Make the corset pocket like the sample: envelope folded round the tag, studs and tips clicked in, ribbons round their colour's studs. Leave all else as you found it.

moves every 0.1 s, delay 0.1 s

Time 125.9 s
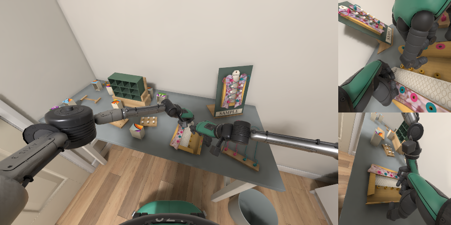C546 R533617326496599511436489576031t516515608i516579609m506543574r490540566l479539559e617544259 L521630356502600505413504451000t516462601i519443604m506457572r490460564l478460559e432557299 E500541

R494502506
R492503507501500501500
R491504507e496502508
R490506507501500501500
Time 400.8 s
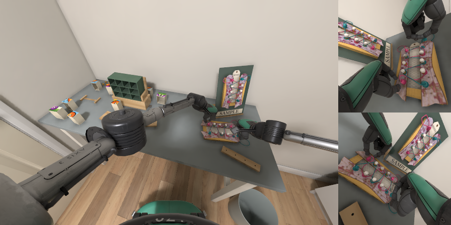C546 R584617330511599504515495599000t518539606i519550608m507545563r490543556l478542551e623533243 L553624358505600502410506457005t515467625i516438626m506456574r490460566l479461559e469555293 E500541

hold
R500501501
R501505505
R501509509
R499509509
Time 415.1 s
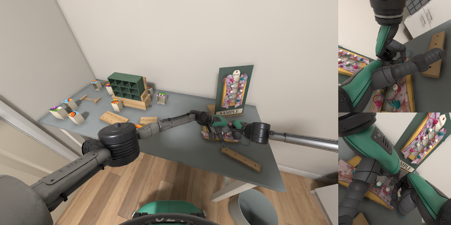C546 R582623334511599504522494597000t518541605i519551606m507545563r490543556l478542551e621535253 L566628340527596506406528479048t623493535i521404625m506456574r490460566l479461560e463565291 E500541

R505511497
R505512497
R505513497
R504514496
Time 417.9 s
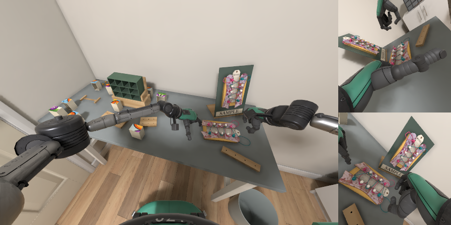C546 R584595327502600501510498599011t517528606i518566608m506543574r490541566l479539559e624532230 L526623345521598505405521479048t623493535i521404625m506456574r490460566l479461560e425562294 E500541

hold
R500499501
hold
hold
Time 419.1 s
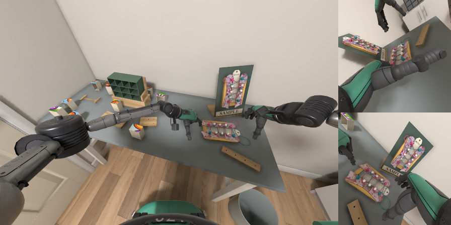C546 R584593326500600500508500600096t515489623i521604625m504604626r487598623l471599605e624532228 L526623345521598505405521479048t623493535i521404625m506456574r490460566l479461560e425562294 E500541

Rl501506497
Rt500505501i500495501m500494500r500496499l501498501 L501504500
Rt500511501i500489500m500488500r500489499l500494503 L503513500
R500490507500499500500t500515501i500490500m500488500r500489500l500492504 L506516499
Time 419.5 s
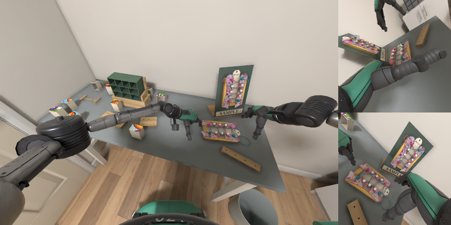C546 R584593326500600500508500600089t515494624i521597627m504599625r488598622l472599605e624532228 L527625345521598505405521479048t623493535i521404625m506456574r490460566l479461560e427563294 E500541

R501473519500497500500t500512500i500493499m500488500r500489500l500492503 L508512499
R501460529500495500500t500511500i500492499m500488500r500488500l500492503 L510506499e511499502
R500456532500495500500t500512500i500489500m500488500r500489500l500491502 L510503499e510498503
R500455531500495500500t500505500i500489500m500495500r500495500l500492501 L511500499
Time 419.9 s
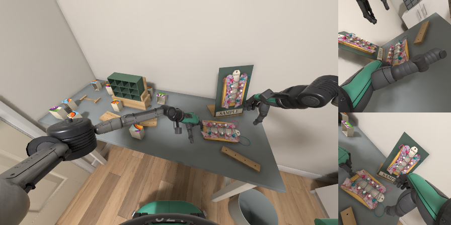C546 R584579336500600500502500600059t515510625i521585625m504583625r488584622l472588609e624529236 L531629345521598505405521479048t623493535i521404625m506456574r490460566l479461560e431564294 E500541

R501456531500495500500t500503500i500495500m500495500r500495500 L511501498
R501459533500495500500t500503500i500497500l500496500 L512499498
R501465535500496500500t500509499i500496499e491483531 L512499498e505500500
R502472537501497500500t500501500i500499500l500499500 L512499499e511499502
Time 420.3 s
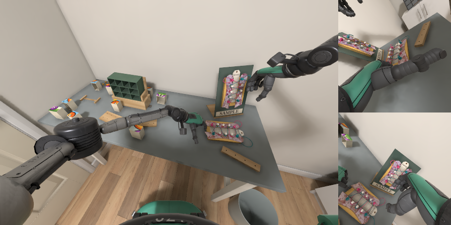C546 R584562350499600499495501600047t515516624i521578625m504579625r488579622l472581609e621524250 L536628344521598505405521479048t623493535i521404625m506456574r490460566l479461560e435564295 E500541

R503478538501498499500t500499500 L511500499
R502485538500498499500 L504497500
R502491538 L491495500
R502493539501499500500 L479486503500500501500
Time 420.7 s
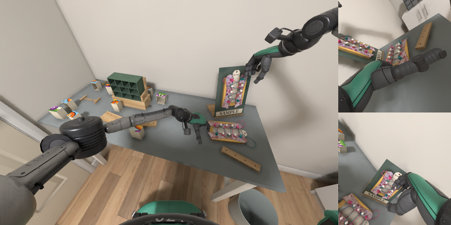C546 R586554367500600499492501600048t515515624i521578625m504579625r488579622l472581609e614518264 L537628344520598505404521479048t623493535i521404625m506456574r490460566l479461560e436564295 E500541

R502494539 L474477503499500502500
R503495538 L473470503499500502500
R503495538501499499500 L473468503499500502500
R503494539 L479475503
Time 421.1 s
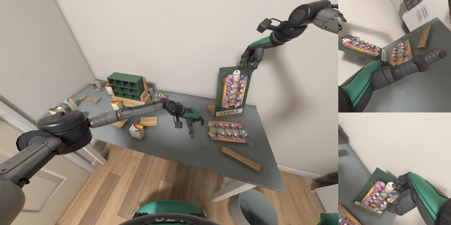C546 R587551383500600500490500600048t515515624i521578625m504579625r488579622l472581609e605516278 L526616345518598504404518479048t623493535i521404625m506456574r490460566l479461560e424558296 E500541

R504495539 L490488501499501501500
R503497530500500500500 L498497500
R501499514 L500500500
R501500503
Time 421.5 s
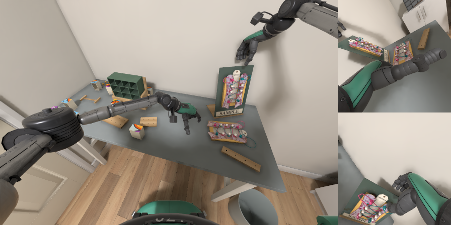C546 R588550395499600499490501599048t515515624i521578625m504579625r488578622l472581609e591516289 L523613345517598503404517479048t623493535i521404625m506456574r490460566l479461560e422556296 E500541

hold
hold
hold
hold
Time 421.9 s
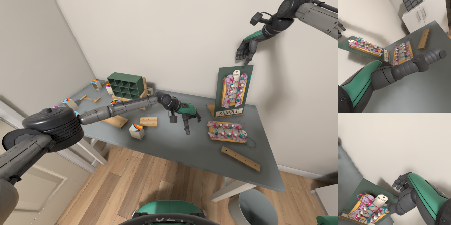C546 R588550395500600500490500599048t515515624i521578625m504579625r488579622l472581609e591516289 L523613346517598503404517479048t623493535i521404625m506456574r490460566l479461560e422556296 E500541

hold
R499508502500498500500t500503500i500497500m500497500r500497500l500498500 L489482496t496506516i494505500e485488500
R499517505500497500500t500505500m500499500r500496500l500495500 L477465493500499500500t480515547i494511500e471479498
R499519505500497500500t501520496i500489498m500495499 L467462493500496500500t455517567i496514500
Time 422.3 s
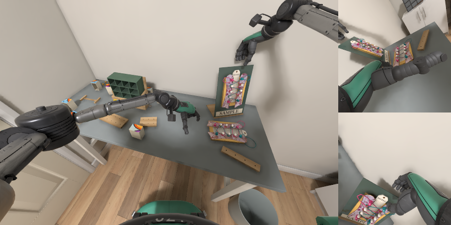C546 R588553397500600500488500599044t515518624i521576625m504577625r488574622l472579609e591518290 L518606344517598504404518479053t617501557i516410625m506456574r490460566l479461560e416552296 E500541

R499518504t503535489i499481495m500490497 L461470494499492501500t428508564i499506500
R500518503t503534488i499481495m500488497 L455481496499489501500t413492541i500505500
R501517502t499484504i500508502m500502501 L452488497498486501500
R501511502i501515504r499504500 L450493498498484502500t469488504
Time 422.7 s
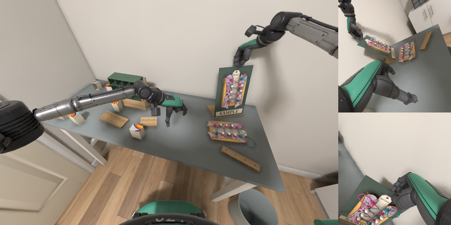C546 R587558398500600502487498599004t517545618i520560622m504568623r488571622l472576609e592521290 L500596342516599506408517464051t523503624i515419625m506456574r490460566l479461560e399546289 E500541

R502510502i501517504m500506502r499505500 L450495499498484502500t492488500e464487473
R501504502t499491501i500505501 L450495498498484502500t498489500e466486471
Rr498506500 L451495498498484501500t500494500
Ri500498500r498506500 L451495498499484501500t500491500i501512499m500500499r500500499l500500499
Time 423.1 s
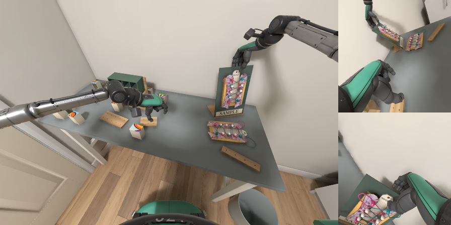C546 R587560397500600502487498599039t515521624i521575626m504574625r488572622l472576609e593521290 L478594341512599507419514443038t515491624i515420625m506456574r490460566l479461560e384541277 E500541

Rr498506500 L451495498499484502500t500499500i500499500m500501500r499500500l500499500
Rr498507500 L451495498498484502500t500497500i500501500m500501500r499500500
L451495499498484502500t500500499i499494500m500500501r500500501
Rr498507500 L450495499498485502500t500499500i500497500
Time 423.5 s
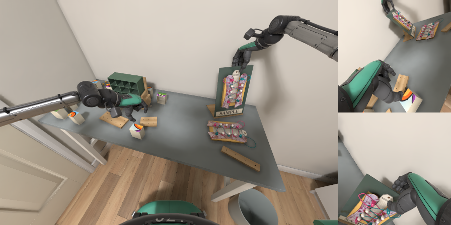C546 R587560397500600502486498599038t515520624i521573626m504574625r488573622l472576609e593521290 L457591339508599509435512425032t515487624i515422625m506457574r490460566l478460560e375538262 E500541

L451495498498485502500l500501500
Rr498507500 L451495498499484501500
L455495499499485501500
Rr498508500 L472497500499490501500l501500500
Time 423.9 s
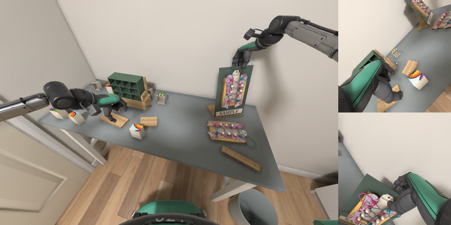C546 R587560397500600502486498599038t515520624i521573626m504574625r487573622l472576609e593521290 L436589338505600509454510412034t515487624i515420625m506457575r490460567l478461560e369533248 E500541

L490500502
Rr499507500
hold
hold
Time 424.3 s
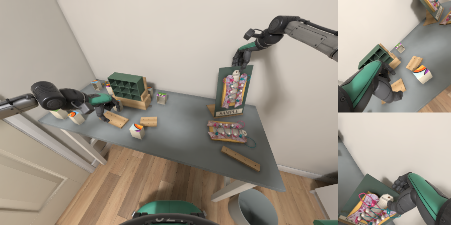C546 R587560397500600502486498599038t515520624i521573626m504574625r488574622l472576609e593521290 L433588338504600508457509410034t515487624i515420625m506457575r490460567l479461560e369533246 E500541

L501500502
L501500503
L502501504
hold
Rr498507499 L501501503
hold
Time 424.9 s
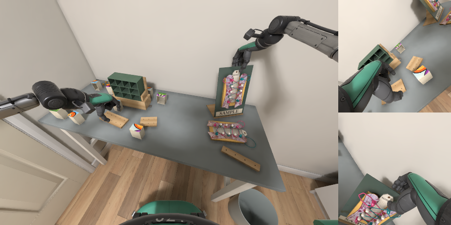C546 R587560397500600502487498599038t515520624i521573626m504574625r488573621l472576609e593521290 L433588338504600508457509410034t515487624i515420625m506457575r490460567l479461560e369533247 E500541

hold
R502500499498503500500t500504500i500494500m500495500r499498501l500496500
R502499496498505500500r500497501
R502498496t500504500i500494500m500495500l501496500
R500498497499501501500t500504500i500494500m500495500r501494500l501495500e500494500
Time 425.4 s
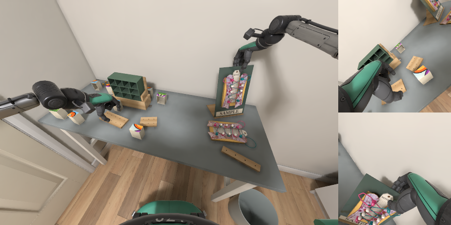C546 R588560395500600501491499600030t515524624i521568626m504569625r487571622l472573609e595520287 L433589338504600508457509410034t515487624i515420625m506457575r490460567l479461560e369533246 E500541

Ri500494500m500495500r500494500l500495500e499495501
R499498498t500503500i500493500m500495500r500494500l500495500
Rt500504500i500493500m500495500r500494499l500495500
Ri500493499m500495500r500494499l500494500
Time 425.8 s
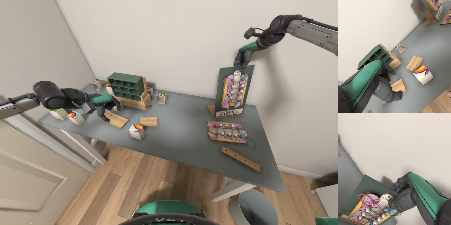C546 R588559395500600500491500600019t515527624i521561626m504563625r487565622l472567610e595519288 L433589338504600508457509410034t515487624i515420625m506457575r490460567l479461560e369533247 E500541

Rt500504500i500493499m500495500r500494500l500494500
Rt500504500i500494500m500495500r500495500l500494500
Rt500504500i499500500m500495500r500495500l500494500
Rt500504500i500501500m500495500r500495500l500494500
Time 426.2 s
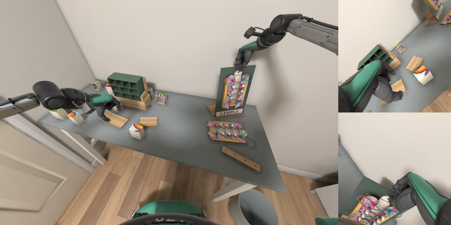C546 R588559395500600500491500600008t515532624i521554626m504557625r487558622l472559610e595519287 L433589338504600508457509410034t515487624i515420625m506457575r490460567l479461560e369533246 E500541

Rt499504500m500495500r500495500l500495500
Rt499505500m500496500r500500499
Rt500505499i500496499m500499499r500498499l501496499
Rt502514495i499491497m500497498r501497499
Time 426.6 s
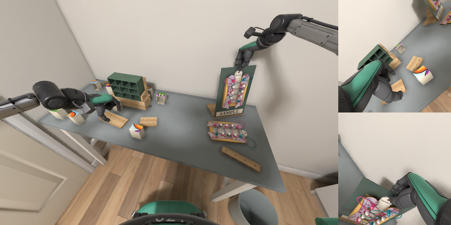C546 R588559395500600500491500600004t515535625i521555626m504553626r487556622l472554610e595519287 L433589338504600508457509410034t515487624i515420625m506457575r490460567l479461560e369533246 E500541

R500500500t503522490i499487495m501494496r501497499l501498499
Rt503523490i499488495m501493496r501496499
R500498499t502523490i499486494m501491496
R501495491
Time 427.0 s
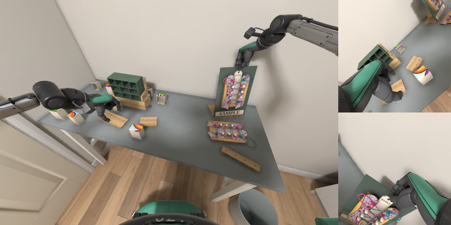C546 R588560395500600500491500600000t516538623i521552625m504552625r488554622l472552609e595519287 L433589338504600508457509410034t515487624i515420625m506457575r490460567l479461560e369533246 E500541

R503493482
R504492477
R504492476
R504493477
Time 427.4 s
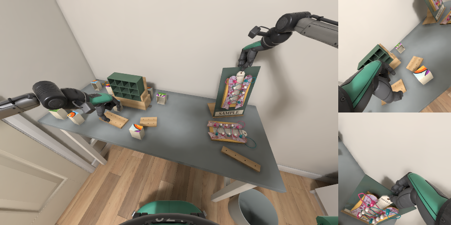C546 R589557388500600501491499600000t516538624i522551625m505551625r488553622l473552609e603518279 L433589338504600508457509410034t515487624i515420625m506457575r490460567l479461560e369533246 E500541

R504493477
R504494477
R504495477
R503495478
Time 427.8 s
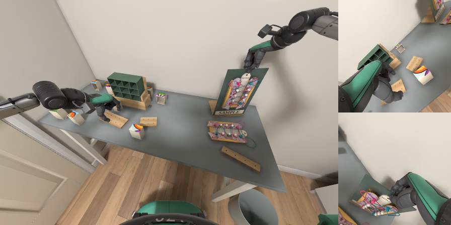C546 R590555378500600501491499600000t516537624i522551625m505551625r488552621l473552609e611519270 L433589338504600508457509410034t515487624i515420625m506457575r490460567l479461560e369533246 E500541

R503493479
R502489483
R501485487
R499481492t503524490m500494497
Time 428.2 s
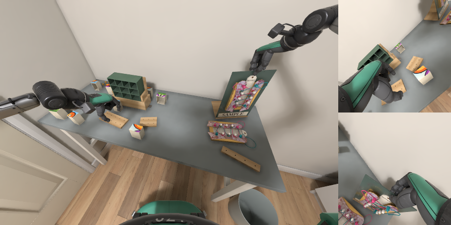C546 R592552370500600501491499600000t516537624i522551625m505551625r488551621l473552609e614519264 L433589338504600508457509410034t515487624i515420625m506457575r490460567l479461560e369533246 E500541

R498479495
R498478497e497489502
R498478498
R498485499
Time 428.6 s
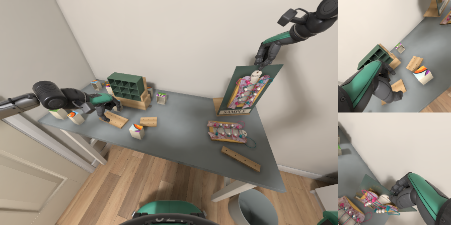C546 R591544367500600500491500600000t516537624i522551625m505551625r488551621l473552609e614515264 L433589338504600508457509410034t515487624i515420625m506457575r490460567l479461560e369533246 E500541

R499494499
hold
hold
R485499503500502500500
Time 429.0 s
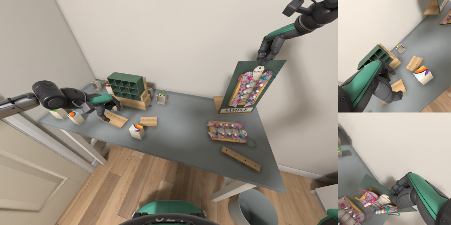C546 R591541367500600500491500600000t516537624i522551625m505551625r488551621l473552609e614515264 L433588338504600508457509410034t515487624i515420625m506457575r490460567l479461560e369533246 E500541

R469499506500504500500r499500500
R461498507500504500500
R460498507500504500500
R461498507500504500500r501498499
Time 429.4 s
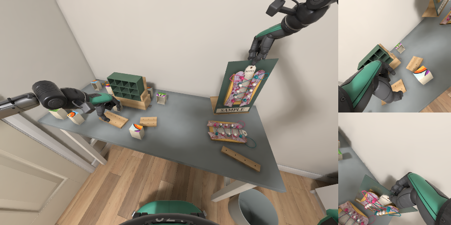C546 R579541370500600500496500600000t516537624i522551625m505551625r487552621l473552609e610513270 L433588338504600508457509410034t515487624i515420625m506457575r490460567l479461560e369533246 E500541

R463499507500504500500e485491516
R463499505500504500500e485490514
R463498502500504500500
R463499498500504500500t502524489r499500500
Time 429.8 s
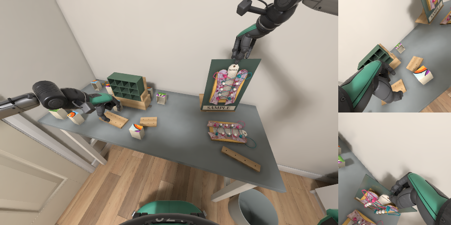C546 R563542373500600500502500600000t517537624i522551625m505551625r488551620l473552609e603510277 L433589338504600508457509410034t515487624i515420625m506457575r490460567l479461560e369533246 E500541

R463499494501504500500
R465499489500504500500
R467499485500505500500e490490505
R470499480500505500500
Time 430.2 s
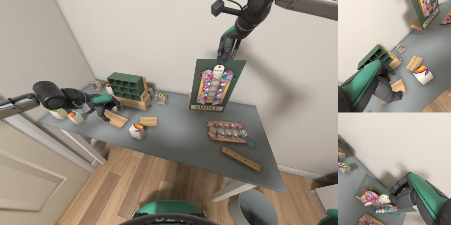C546 R547542370500600500509500600000t516537624i522551625m505551625r487551621l473552609e599507280 L433589338504600508457509410034t515487624i515420625m506457575r490460567l479461560e369533246 E500541

R472499476500504501500r501498500
R475499474500504501500
R477499473500504500500
R478499472499504500500
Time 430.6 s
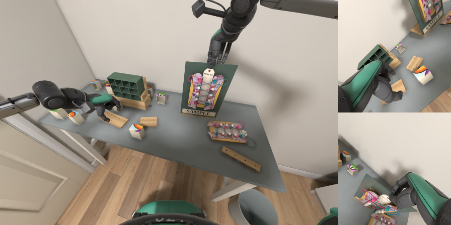C546 R536542360500600501515499599000t516537624i522551625m505551625r488551621l473552609e597504280 L433588338504600508457509410034t515487624i515420625m506457575r490460567l479461560e369533246 E500541

R479500471499504500500
R479500471499504500500e495491500
R479500471500504500500
R481500472500504500500
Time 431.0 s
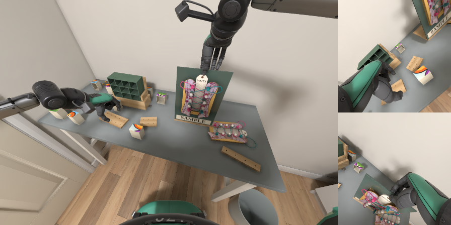C546 R527543348500600500522500598000t516537624i522551625m505551625r488550621l473552609e595501281 L433589338504600508457509410034t515487624i515420625m506457575r490460567l479461560e369533246 E500541

R482502473499503500500
R485502474499502500500
R487503475
R489503476500501501500e496494499
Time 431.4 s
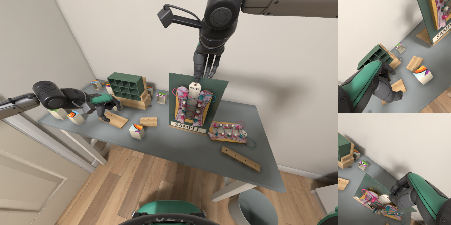C546 R520544336500600500526500597000t517537624i522551625m505551625r488550621l473552609e593500282 L433589338504600508457509410034t515487624i515420625m506457575r490460567l479461560e369533246 E500541

R490504476t501524490r500498499
R492505477499501500500
R493505479
R494505480
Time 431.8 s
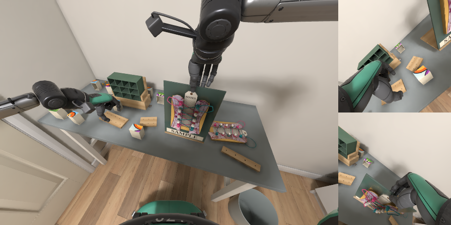C546 R516547326500600500527500596000t516537624i522551625m505551625r488550621l473552609e592498282 L433588338504600508457509410034t515487624i515420625m506457575r490460567l479461560e369533246 E500541

R494505479
R494505479
R494505480
R496503488
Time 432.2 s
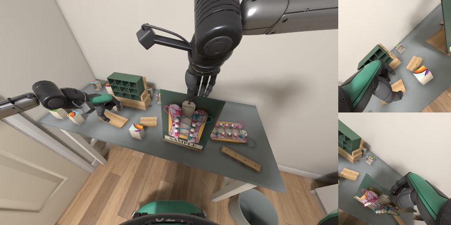C546 R513549318500600500527500596000t516537624i522551625m505551625r488550621l473552609e591497282 L433588338504600508457509410034t515487624i515420625m506457575r490460567l479461560e369533246 E500541

R499500496
hold
hold
hold
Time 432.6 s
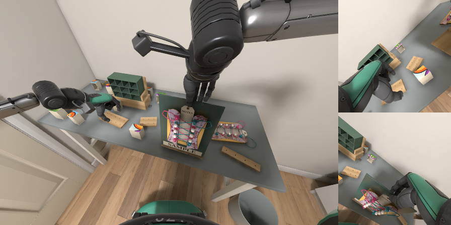C546 R512550316500600500527500596000t516537624i522551625m505551625r488550621l473552609e591497282 L433588338504600508457509410034t515487624i515420625m506457575r490460567l479461560e369533246 E500541

R500499500
R500501502500499500500
R500502504
R501503505500499500500e501499499
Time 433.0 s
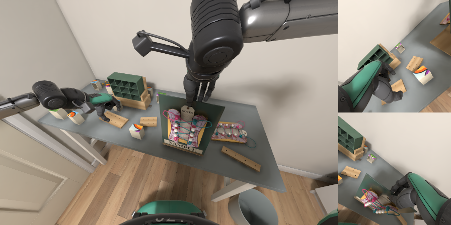C546 R513551316500600500526500596000t516537624i522551625m505550625r488550621l473552609e591498282 L433588338504600508457509410034t515487624i515420625m506457575r490460567l479461560e369533246 E500541

R501503504500499500500
R501502504500499500500
R500502504500498500500
R500502504
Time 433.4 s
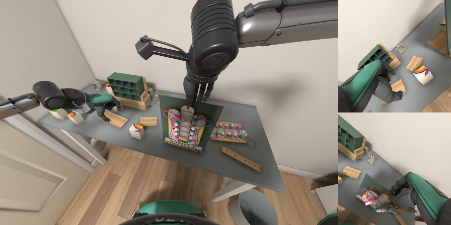C546 R513552319500600500525500597000t516537624i522551625m505550625r488550621l473552609e591498282 L433589338504600508457509410034t515487624i515420625m506457575r490460567l479461560e369533246 E500541

R501503504
R501504503
R501504502500499501500
R500503501
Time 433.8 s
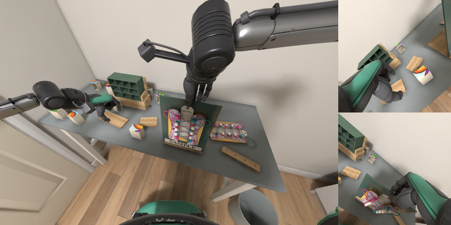C546 R513554320500600500524500597000t516537624i522551625m505550625r488550621l473552609e592500283 L433589338504600508457509410034t515487624i515420625m506457575r490460567l479461560e369533246 E500541

R500504501
R500504500
R500504500
R500499500m500495498r500497499
